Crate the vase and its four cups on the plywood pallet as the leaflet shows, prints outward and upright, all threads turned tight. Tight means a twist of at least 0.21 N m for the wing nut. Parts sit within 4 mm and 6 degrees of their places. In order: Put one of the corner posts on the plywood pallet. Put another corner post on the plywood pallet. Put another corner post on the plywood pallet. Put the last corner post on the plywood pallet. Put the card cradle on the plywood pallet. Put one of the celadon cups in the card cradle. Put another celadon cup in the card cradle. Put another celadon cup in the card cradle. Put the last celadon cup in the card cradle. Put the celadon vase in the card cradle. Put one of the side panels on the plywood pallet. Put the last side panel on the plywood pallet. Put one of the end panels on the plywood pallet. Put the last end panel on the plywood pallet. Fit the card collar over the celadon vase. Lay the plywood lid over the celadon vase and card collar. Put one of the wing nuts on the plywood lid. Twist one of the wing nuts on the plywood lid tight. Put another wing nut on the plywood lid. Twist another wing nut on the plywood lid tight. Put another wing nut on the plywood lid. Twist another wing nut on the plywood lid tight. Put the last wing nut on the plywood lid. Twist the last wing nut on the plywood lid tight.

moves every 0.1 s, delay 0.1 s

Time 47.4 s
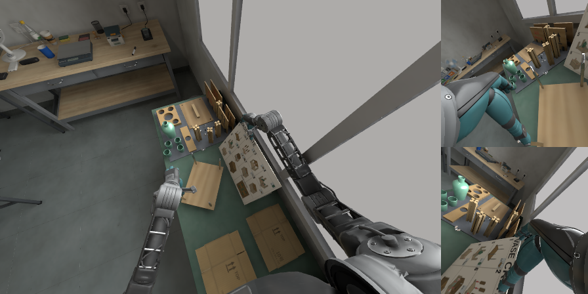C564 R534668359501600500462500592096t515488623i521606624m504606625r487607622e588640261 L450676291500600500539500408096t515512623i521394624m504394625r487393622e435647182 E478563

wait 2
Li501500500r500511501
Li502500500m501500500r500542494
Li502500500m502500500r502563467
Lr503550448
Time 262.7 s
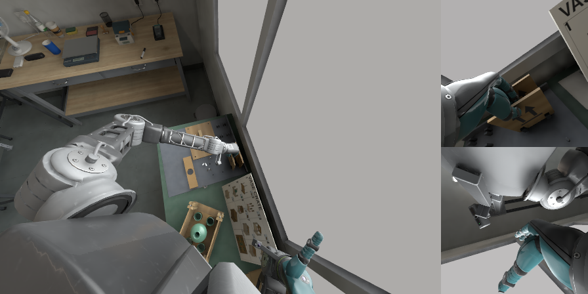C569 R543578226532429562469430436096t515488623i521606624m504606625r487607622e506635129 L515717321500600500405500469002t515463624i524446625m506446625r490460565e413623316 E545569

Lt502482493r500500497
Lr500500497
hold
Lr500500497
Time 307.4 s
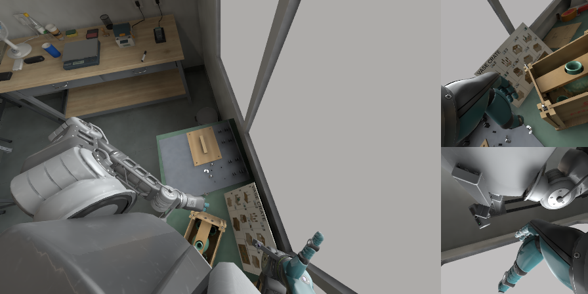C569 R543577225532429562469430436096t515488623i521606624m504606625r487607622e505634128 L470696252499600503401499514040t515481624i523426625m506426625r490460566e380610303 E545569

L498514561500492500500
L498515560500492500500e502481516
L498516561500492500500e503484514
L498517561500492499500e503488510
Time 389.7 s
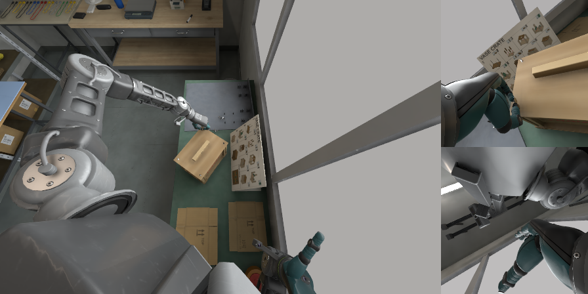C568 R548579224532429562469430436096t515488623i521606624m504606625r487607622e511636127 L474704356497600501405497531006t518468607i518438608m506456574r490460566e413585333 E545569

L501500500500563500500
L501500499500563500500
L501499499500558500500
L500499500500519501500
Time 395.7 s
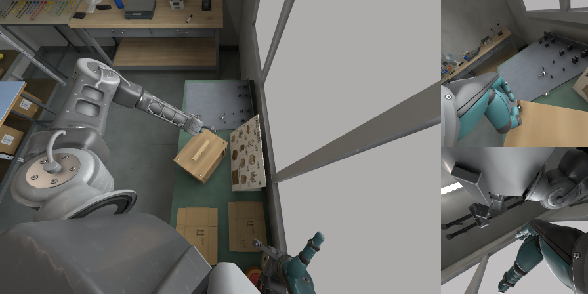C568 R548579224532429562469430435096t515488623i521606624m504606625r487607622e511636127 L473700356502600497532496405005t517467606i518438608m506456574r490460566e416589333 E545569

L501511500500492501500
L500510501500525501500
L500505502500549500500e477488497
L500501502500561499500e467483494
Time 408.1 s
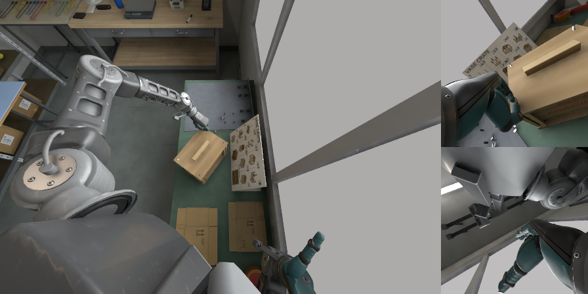C568 R548578224532429562469430436096t515488623i521606624m504606625r487607622e511636127 L474704357498600502419497558000t523463606i518440608m506456567r490459560e419587334 E545569

L501500499500550500500i500502499r500501502
L501501499500543501500m500500503r500501502e531511500
L501501499500537501500
L501501499500529500500
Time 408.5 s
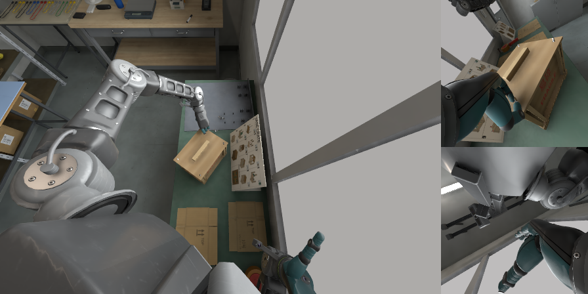C568 R548578224532429562469430435096t515488623i521606624m504606625r487607622e511636127 L475704356500600503472497596000t526463605i518439609m507457571r490460562e432591335 E545569

L501501499500522500500t492501500i501504498
L501501499501514500500m500500499
Lr500499499
Lt491500501m500500498
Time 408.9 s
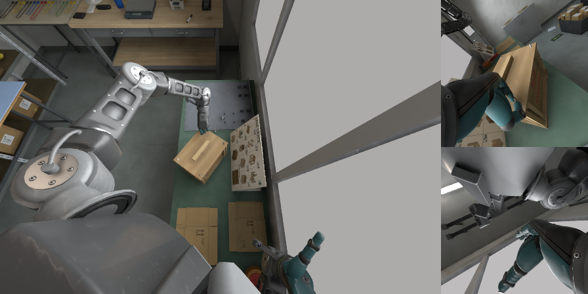C568 R548579224532429562469430436096t515488623i521606624m504606625r487607622e511636127 L475704356501600503498497600000t527462605i518439609m507457571r490460563e436592335 E545569

Lr500499498
Li501505497m500500498
L500502500499497500500t491501501i501504498m499500500
L499502500499491500500t491504501i500502498m500500503r500501503
L498502500500484500500t491505501i500500498m500500502r500501505
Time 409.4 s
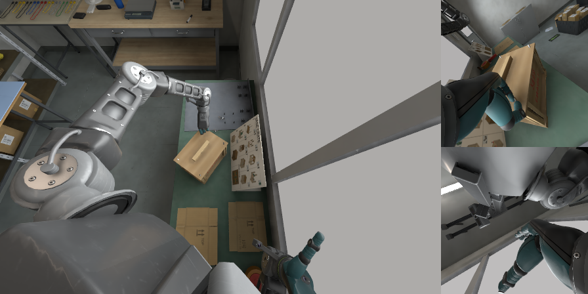C568 R548579224532429562469430436096t515488623i521606624m504606625r487607622e511636127 L475704356500600503497497600000t527462605i518438609m506457569r490458561e436592335 E545569

L497502500500478500500t492506502m500500502
L497500500500472500500t491506503m500500502
L498498500499468500500t492507503
L499495501499466500500t492507503m500500502
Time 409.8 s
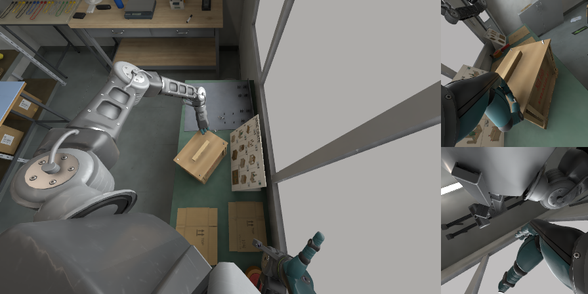C568 R548579224532429562469430436096t515488623i521606624m504606625r487607622e511636127 L474704356499600503463496593003t520465605i518437608m506457572r490459566e426590335 E545569

L500492501500467500500t494505502m500500502
L500489501500468500500t498502501e471484497
L500487500500470500500t503497499i501503499
L500487500499479499500t504498499i500501500
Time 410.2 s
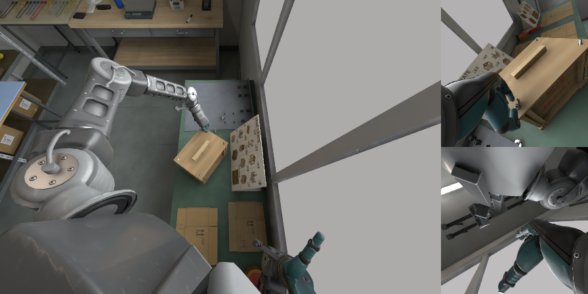C568 R548579224532429562469430436096t515488623i521606624m504606625r487607622e511636127 L474700357497600502425496566008t514471607i518438608m506457574r490459566e415585333 E545569

L500488500500490499500t503497498i500502499
L501492500t501499500i499499501
L500496500500500500500
hold
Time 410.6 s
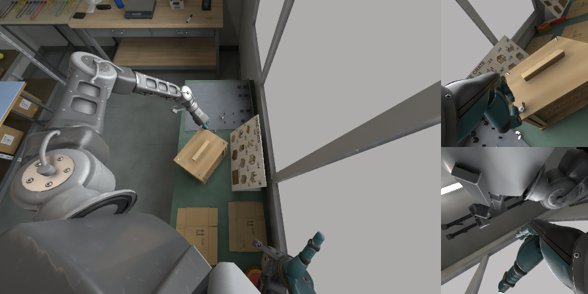C568 R548578224532429562469430436096t515488623i521606624m504606625r487607622e511636127 L474696357498600502417497555005t517467606i518439608m506457574r490459566e411582333 E545569

hold
R499500500
B502503497
B508509490
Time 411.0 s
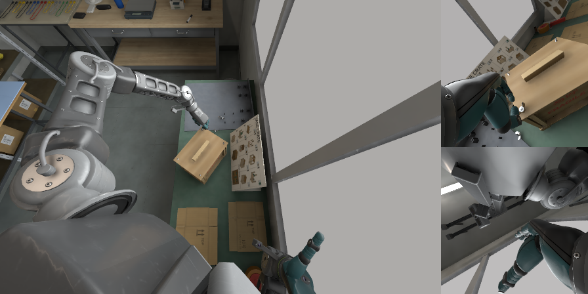C568 R548578224532429562469430436096t515488623i521606624m504606625r487607622e511636127 L474696357497600502417497556005t517467607i518439608m506457574r490459566e411582333 E545569

B516517481
B524524471
B531532463
B535539456
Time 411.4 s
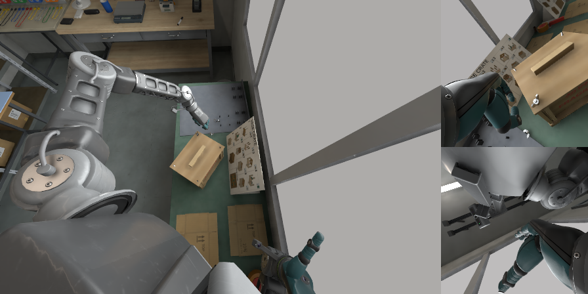C569 R544573229533429562468430436096t515488623i521606624m504606625r487607622e505631133 L473691363498600502418497557005t517467607i518439608m506457574r490459566e409577341 E545569

B539546450
B541551445
B541556442
B539559442
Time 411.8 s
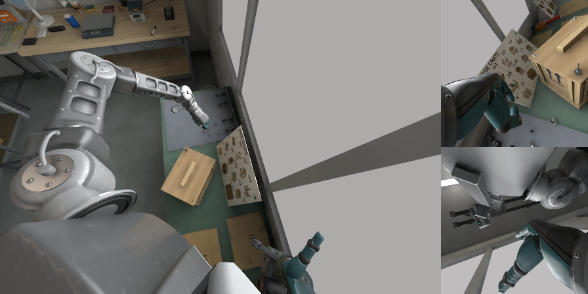C569 R541576228535429561466430437096t515488623i521606624m504606625r487607622e499634133 L473694365498600502420497559005t517467607i518439608m506457574r490459566e409580344 E545569

B537560442
B534559444
B529556447
B523552452
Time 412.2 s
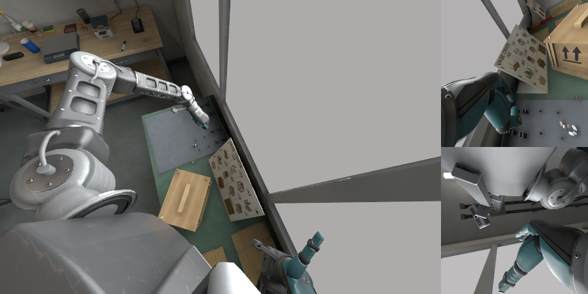C569 R544576223533429562468430436096t515488623i521606624m504606625r487607622e508634124 L474694358497600502418497558005t517467607i518439608m506457574r490459566e409580331 E545569

B518545458
B514537466
B510528475
B506518484
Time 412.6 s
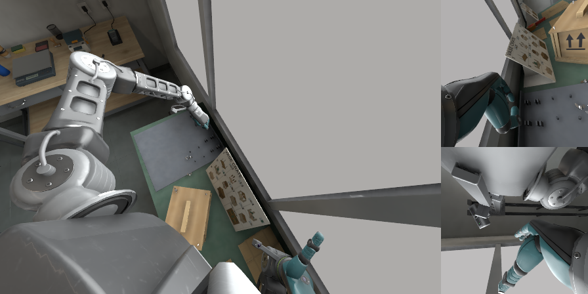C569 R540576225534429561467430437096t515488623i521606624m504606625r487607622e500634129 L471694361497600502419497559005t517467607i518439608m506457574r490459566e408580339 E545569

hold
hold
hold
hold
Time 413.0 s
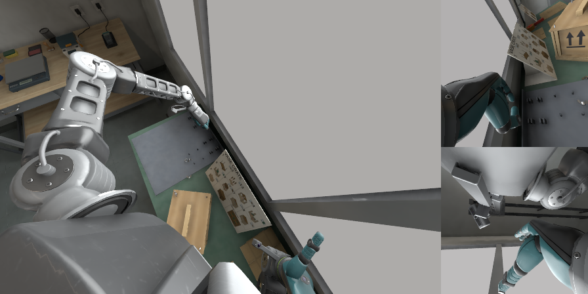C569 R541575222532429562469430436096t515488623i521606624m504606625r487607622e504633125 L467693355497600502417497556005t517467607i518439608m506457574r490459566e404579331 E545569

hold
hold
L495507494500504500500t500506500i499494500
L488515487500509500500t499512499i498486499
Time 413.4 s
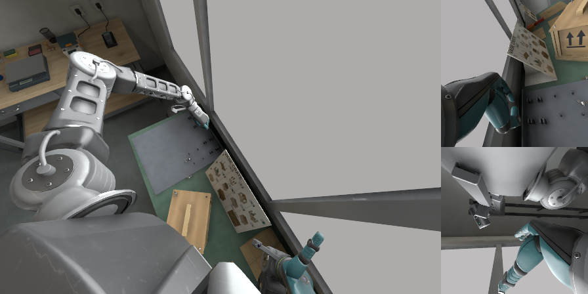C569 R541575222532429562469430436096t515488623i521606624m504606625r487607622e504633125 L466694355497600502418497557007t517469607i518437608m506457574r490459566e404579331 E545569

L480526477500515499500t499513500
L475533471499519499500
L471539466499522499500
L471541466500523499500
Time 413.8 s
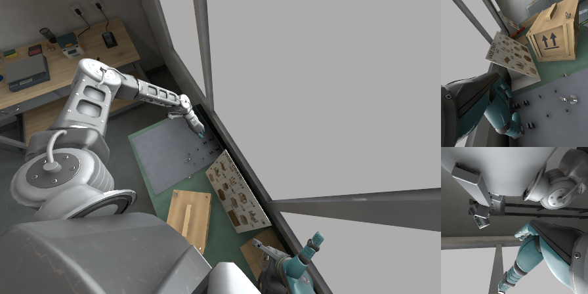C569 R541575222532429562469430436096t515488623i521606624m504606625r487607622e504633125 L457706343499600501435498576026t516481607i516425607m506457574r490459566e405586330 E545569

L470542466500523500500
L471542467499522500500
L472543468499521500500
L473543469500520500500
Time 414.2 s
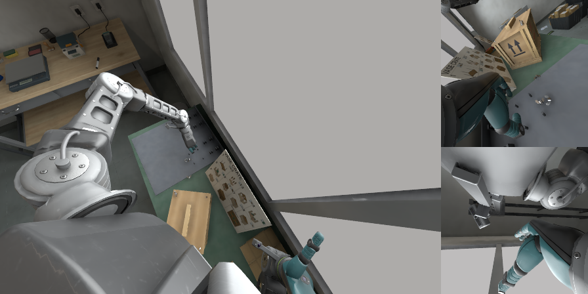C569 R541575222532429562469430436096t515488623i521606624m504606625r487607622e504633125 L445724330500600500462500593026t516482607i516425607m506457574r490459566e409596328 E545569

L476542472500518500500
L481539478500515500500
L489530487500509500500
L495520494500504500500
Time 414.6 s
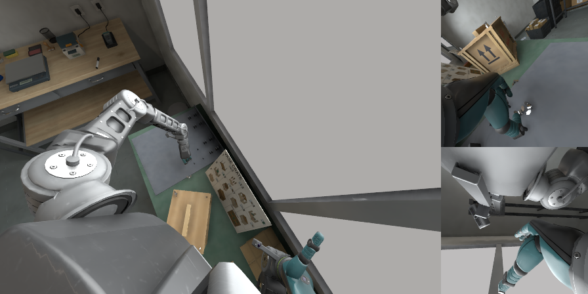C569 R541575222532429562469430436096t515488623i521606624m504606625r487607622e504633125 L437740320501600500483500598026t516482607i516425607m506457574r490459566e415608323 E545569

L498510499
hold
hold
hold
hold
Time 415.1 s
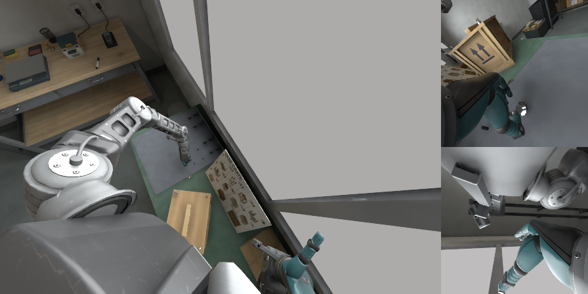C569 R541575222532429562469430436096t515488623i521606624m504606625r487607622e504633125 L436742320500600500483500599026t516482607i516425607m506457574r490459566e416611321 E545569

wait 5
L500500499
hold
hold
hold
L496506499500503500500
L492512499500505500500
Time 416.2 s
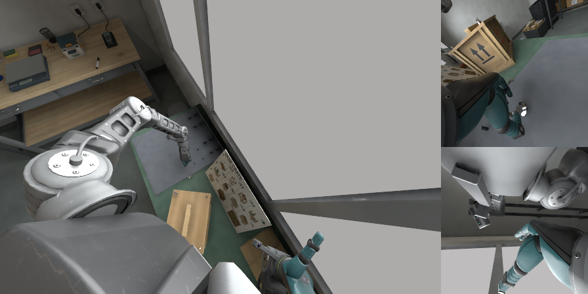C569 R541575222532429562469430436096t515488623i521606624m504606625r487607622e504633125 L436742320500600500484500599026t516482607i516425607m506457574r490459566e417612321 E545569

L493516497500504500500
L496516499500502500500
L498515500
L499512500
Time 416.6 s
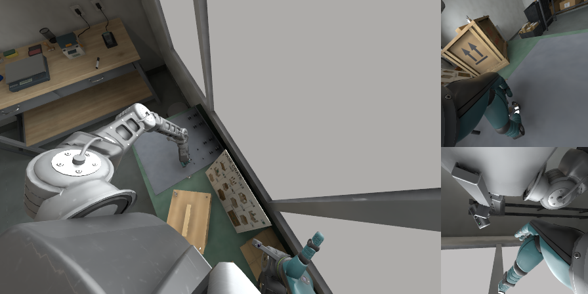C569 R541575222532429562469430436096t515488623i521606624m504606625r487607622e504633125 L434748319500600500488501599026t516482607i516425607m506457574r490459566e419617318 E545569

L500507500
hold
hold
Lt501495500i501505501
